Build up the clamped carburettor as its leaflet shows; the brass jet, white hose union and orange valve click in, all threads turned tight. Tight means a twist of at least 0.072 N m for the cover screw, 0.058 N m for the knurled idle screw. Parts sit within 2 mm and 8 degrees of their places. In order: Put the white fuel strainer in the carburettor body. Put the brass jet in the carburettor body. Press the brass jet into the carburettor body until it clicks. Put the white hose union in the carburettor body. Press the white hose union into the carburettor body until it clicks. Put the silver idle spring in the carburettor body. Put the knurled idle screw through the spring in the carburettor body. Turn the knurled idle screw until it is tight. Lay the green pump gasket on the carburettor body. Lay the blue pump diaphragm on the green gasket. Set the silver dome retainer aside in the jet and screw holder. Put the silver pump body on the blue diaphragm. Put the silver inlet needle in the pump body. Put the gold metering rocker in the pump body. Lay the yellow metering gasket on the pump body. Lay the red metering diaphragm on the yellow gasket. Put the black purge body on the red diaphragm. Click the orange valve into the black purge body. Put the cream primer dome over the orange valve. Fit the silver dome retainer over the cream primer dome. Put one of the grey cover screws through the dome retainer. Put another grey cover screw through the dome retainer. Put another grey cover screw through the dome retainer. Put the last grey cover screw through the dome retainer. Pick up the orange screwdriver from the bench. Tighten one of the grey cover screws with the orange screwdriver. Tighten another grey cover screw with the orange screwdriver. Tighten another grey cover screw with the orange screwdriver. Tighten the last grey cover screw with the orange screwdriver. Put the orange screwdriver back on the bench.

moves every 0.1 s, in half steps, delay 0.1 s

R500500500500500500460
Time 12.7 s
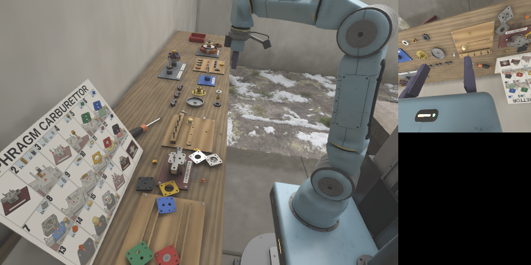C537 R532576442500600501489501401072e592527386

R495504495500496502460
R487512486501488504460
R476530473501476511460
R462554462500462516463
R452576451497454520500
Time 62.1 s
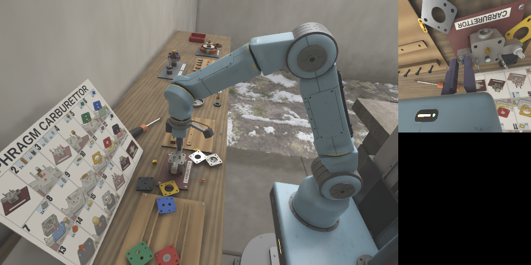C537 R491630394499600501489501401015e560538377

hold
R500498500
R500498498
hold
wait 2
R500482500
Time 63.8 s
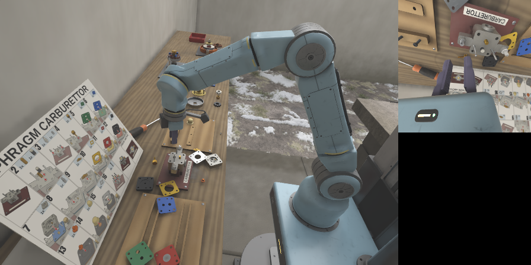C537 R486623394500600501538501408024e560538380

R480512499500440500500
R482512500500440500500
R480512499500440500500
R480514499500442500500
R480514499500440500500
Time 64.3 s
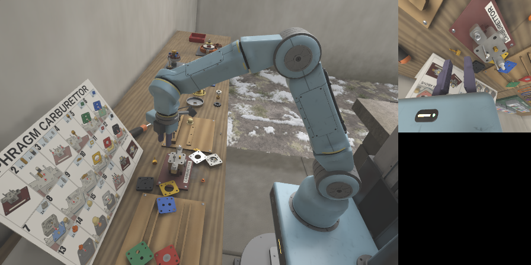C537 R480626393500600501582500442024e555542384

R482516500500440500500
R480516499500440500500
R480518499500444500500
R482520498500448500500
R486524499500458502500
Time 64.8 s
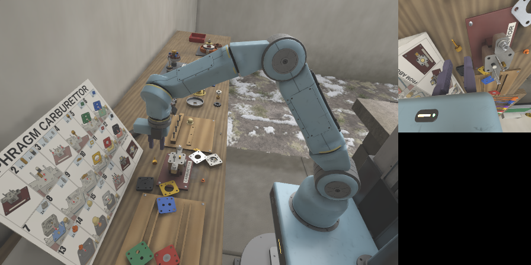C537 R475631393500600501600500494024e550546389

R490526500500470502500
R496532501500484500500
R498534501
R500522500
hold
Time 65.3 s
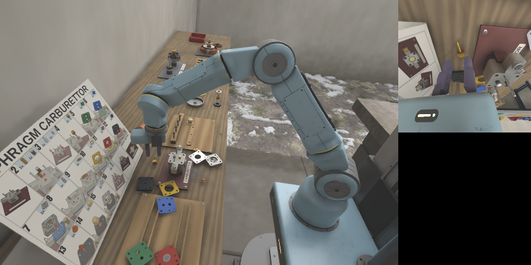C537 R473638393500600501598500519024e546550391

hold
R502512499
R503524497
R501528496
R500524498
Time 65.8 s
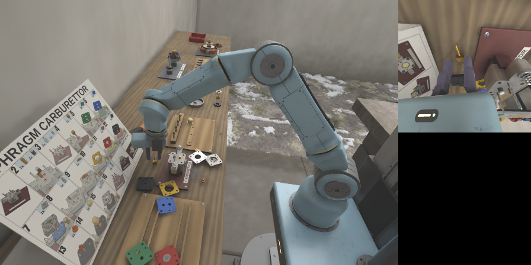C537 R473642392500600501598500518024e545551392

R498518500
R496510501
hold
R500500500
R500500500500500500487
